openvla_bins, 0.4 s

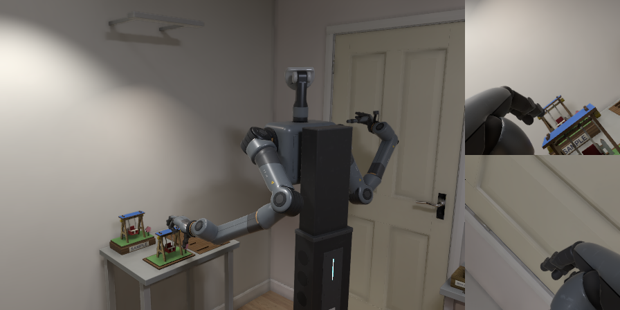R 643 -195 2018, -78 -14 61, 62 -34 71, 96, tips 17 -13 122, 29 106 123, 6 107 125, -18 107 121. L -235 337 1621, -44 67 59, 54 73 -42, 96, tips 17 13 122, 29 -105 124, 6 -107 125, -13 -40 67. Base. Camera 776, 0 -98 -18

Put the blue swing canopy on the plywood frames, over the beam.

done
